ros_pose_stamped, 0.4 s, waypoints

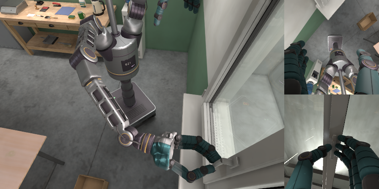R 1171 -197 1544, 81 58 2, -58 81 -9, 13, tips 0 -14 227, 37 36 239, 0 27 237, -37 22 236. L 539 134 1770, 0 0 -100, 0 -100 0, 202, tips 0 120 232, 37 -117 234, 0 -117 234, -37 -117 234. Camera 1134 -460 2211, -49 29 -82, 56 83 -4
right_pose: {position: {x: 1.1708, y: -0.1969, z: 1.5445}, orientation: {x: -0.246, y: 0.656, z: 0.186, w: 0.689}}
right_gripper: {position: 0.0128}
right_thumb: {thumb_x: 0.0000, thumb_y: -0.0136, thumb_z: 0.2271}
right_index: {index_x: 0.0368, index_y: 0.0358, index_z: 0.2388}
right_middle: {middle_x: 0.0000, middle_y: 0.0275, middle_z: 0.2368}
right_ring: {ring_x: -0.0368, ring_y: 0.0221, ring_z: 0.2358}
left_pose: {position: {x: 0.5385, y: 0.1344, z: 1.7698}, orientation: {x: -1.000, y: -0.001, z: 0.002, w: 0.000}}
left_gripper: {position: 0.2017}
left_thumb: {thumb_x: 0.0000, thumb_y: 0.1196, thumb_z: 0.2318}
left_index: {index_x: 0.0368, index_y: -0.1169, index_z: 0.2345}
left_middle: {middle_x: 0.0000, middle_y: -0.1169, middle_z: 0.2345}
left_ring: {ring_x: -0.0368, ring_y: -0.1169, ring_z: 0.2345}

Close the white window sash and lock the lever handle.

right_pose: {position: {x: 1.1150, y: -0.2443, z: 1.5447}, orientation: {x: -0.234, y: 0.663, z: 0.196, w: 0.683}}
right_gripper: {position: 0.0443}
right_thumb: {thumb_x: 0.0000, thumb_y: -0.0381, thumb_z: 0.2312}
right_index: {index_x: 0.0369, index_y: 0.0432, index_z: 0.2357}
right_middle: {middle_x: 0.0000, middle_y: 0.0393, middle_z: 0.2351}
right_ring: {ring_x: -0.0369, ring_y: 0.0378, ring_z: 0.2350}
left_pose: {position: {x: 0.5345, y: 0.1343, z: 1.7709}, orientation: {x: -1.000, y: -0.001, z: 0.001, w: 0.000}}
